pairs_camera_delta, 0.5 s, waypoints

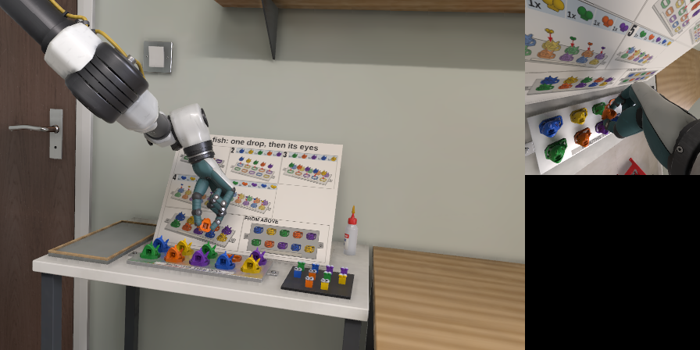R -125 104 1059, -23 94 -26, 82 33 47, 10, tips 15 30 124, 15 66 125, 6 45 63, -10 43 56, -22 42 50. Base. Camera 336, 6 -99 -13

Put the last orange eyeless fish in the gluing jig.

position x=+43 y=+15 z=-14 rotation rx=+9.4 ry=+32.2 rz=-9.3 grip=-10 thumb thumb_x=+1 thumb_y=+10 thumb_z=-3 index index_x=+1 index_y=-11 index_z=-3 middle middle_x=+0 middle_y=-1 middle_z=+0 ring ring_x=+0 ring_y=+0 ring_z=+0 little little_x=+0 little_y=+0 little_z=+0 | base forward=+0 left=+0 turn_left=+0.0
